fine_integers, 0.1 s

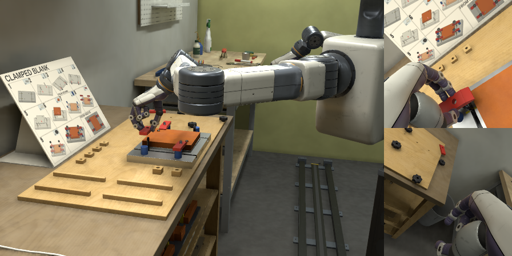R 505 -248 162, 4 3 -100, 91 41 5, 17, tips 15 25 124, 15 69 125, 6 43 74, -10 41 66, -22 39 59. L 506 413 111, 1 1 -100, -84 -54 -2, 19, tips 15 -32 123, 23 -65 125, 6 -65 124, -10 -42 56, -22 -42 51. Base. Camera -495 1221 494, 68 -68 -29, -70 -71 3
50511,-24788,16151,16977,26231,732,1657,1493,2481,12441,1532,6928,12536,607,4350,7366,-990,4059,6560,-2165,3876,5913,50593,41335,11052,-27444,14948,-80,1857,1510,-3157,12317,2329,-6525,12471,636,-6503,12426,-1037,-4186,5614,-2189,-4162,5087,0,0,0

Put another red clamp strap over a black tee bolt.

50487,-24782,16175,16972,26226,726,1650,1545,2451,12441,1522,6845,12529,600,4368,7393,-992,4127,6511,-2101,3877,5834,50570,41250,9784,-27282,15084,-375,360,1740,-5201,11525,2198,-5504,12165,541,-5460,12001,-1059,-4207,5596,-2146,-4164,5076,1,0,-3
